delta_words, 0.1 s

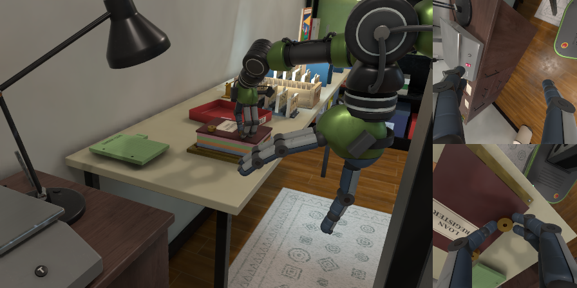R 94 392 1037, 1 100 -1, 36 -1 -93, 25, tips 0 -21 145, 12 20 147, -12 21 146. L 110 260 448, -59 81 6, 81 59 -6, 126, tips 0 75 145, 12 -74 147, -12 -74 147. Base. Camera 1286, 1 39 92, 100 -3 0

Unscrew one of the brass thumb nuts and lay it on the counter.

R right 1 up 1 away 2 tipaway 1 cw 30 open 9t500494500i500503500m500503500 L right 0 tipaway 0 B500500500
